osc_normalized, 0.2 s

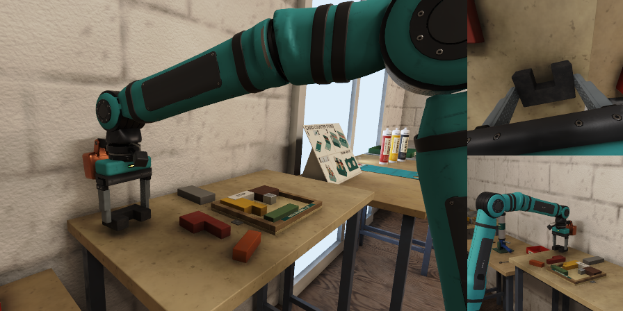R 747 112 896, 0 0 -100, -12 99 0, 89. Camera 187 400 1132, 64 -75 -17, -76 -65 3

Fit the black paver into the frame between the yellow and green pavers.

[-0.037, -0.046, 0.107, -0.001, -0.001, -0.184, -0.43]
